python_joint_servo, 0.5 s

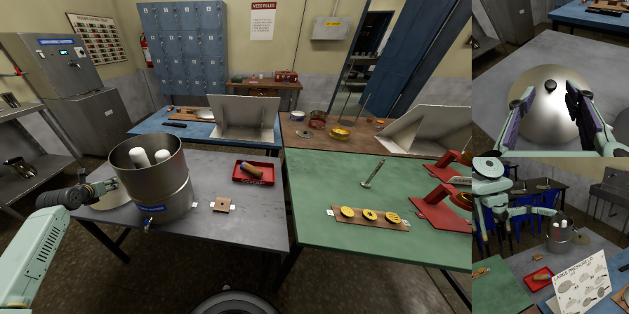R joints -100 79 84 84 103 40 -2, 721 557 93, 77 26 -58, 32 -95 0, 54. Torso joints 585. Base. Camera 243 -1 608, 79 -1 -61, -2 -100 0
arm.servo_j([-1.749, 1.372, 1.471, 1.466, 1.806, 0.696, -0.034])
arm.gripper.move(0.054)
torso.move(0.585)
base.move(0.000, 0.000, 0.000)

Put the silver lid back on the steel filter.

arm.servo_j([-1.750, 1.366, 1.477, 1.465, 1.816, 0.689, -0.035])
